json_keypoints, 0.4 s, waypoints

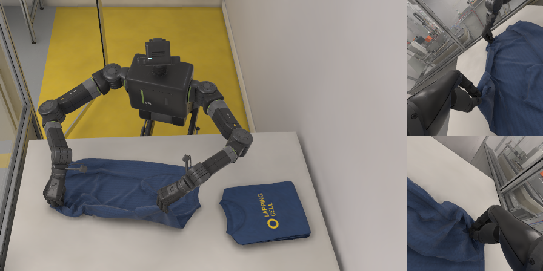R 657 -272 819, 2 0 -100, 100 -5 2, 0, tips 15 40 126, 21 48 125, 4 49 126, -13 47 122, -28 49 110. L 633 176 953, 4 -8 -100, -46 89 -9, 0, tips 14 -36 125, 21 -49 125, 6 -48 126, -12 -47 122, -27 -49 109. Base. Camera 1531 393 2465, -65 -7 -76, -19 98 8
{"right": {"points": [654.5, -271.7, 938.9, 646.9, -271.6, 818.8, 666.8, -272.6, 819.2], "thumb": [14.6, 40.1, 125.8], "index": [21.3, 48.4, 125.0], "middle": [3.8, 48.6, 126.1], "ring": [-12.7, 46.8, 121.9], "little": [-28.0, 49.3, 109.7]}, "left": {"points": [627.8, 185.3, 1072.6, 628.5, 184.4, 952.2, 637.6, 166.7, 954.1], "thumb": [14.3, -36.0, 124.9], "index": [20.7, -49.5, 125.4], "middle": [6.2, -48.5, 125.9], "ring": [-12.5, -47.2, 121.7], "little": [-27.4, -49.0, 108.7]}, "base": [0.0, 0.0, 0.000]}

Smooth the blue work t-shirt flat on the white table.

{"right": {"points": [654.9, -272.5, 934.2, 647.1, -272.6, 814.0, 667.1, -273.6, 814.4], "thumb": [19.5, 76.1, 106.8], "index": [19.0, 29.4, 115.4], "middle": [4.8, 38.6, 120.1], "ring": [-12.7, 46.7, 121.9], "little": [-27.9, 50.1, 109.6]}, "left": {"points": [628.5, 185.1, 1072.3, 629.2, 184.2, 951.9, 638.3, 166.4, 953.8], "thumb": [19.5, -72.6, 107.0], "index": [18.9, -28.7, 115.5], "middle": [4.4, -38.9, 119.9], "ring": [-12.3, -47.7, 121.6], "little": [-27.4, -48.9, 108.7]}, "base": [0.1, 0.0, 0.000]}
